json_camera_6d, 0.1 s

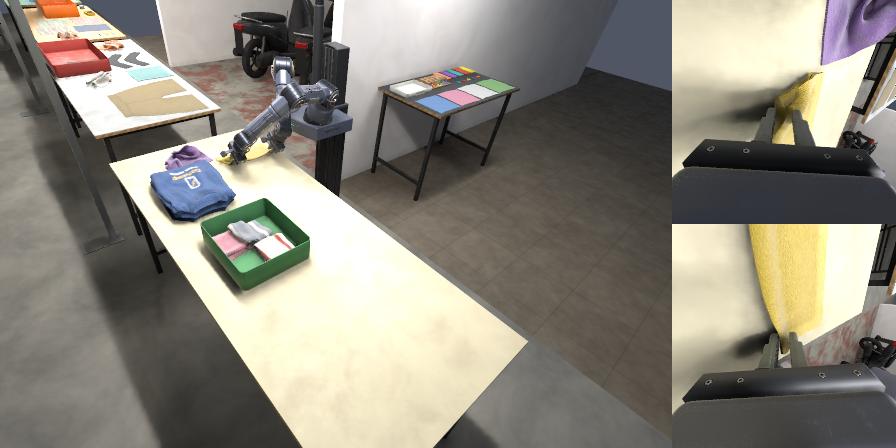R -358 -409 2018, -44 27 85, -45 -89 5, 15. L -532 -329 1903, -45 27 85, -45 -89 5, 24. Base. Camera 1045, 8 -76 -64
{"right": {"position": [-0.358, -0.409, 2.018], "rotation": [-0.774, 0.364, -0.517, -0.452, -0.891, 0.049], "gripper": 0.015}, "left": {"position": [-0.532, -0.329, 1.903], "rotation": [-0.775, 0.362, -0.517, -0.447, -0.893, 0.045], "gripper": 0.024}, "base": [0.000, 0.000, 0.000]}

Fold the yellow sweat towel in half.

{"right": {"position": [-0.359, -0.412, 2.019], "rotation": [-0.774, 0.359, -0.522, -0.448, -0.893, 0.050], "gripper": 0.021}, "left": {"position": [-0.533, -0.332, 1.903], "rotation": [-0.775, 0.361, -0.518, -0.447, -0.894, 0.045], "gripper": 0.026}, "base": [0.000, 0.000, 0.000]}
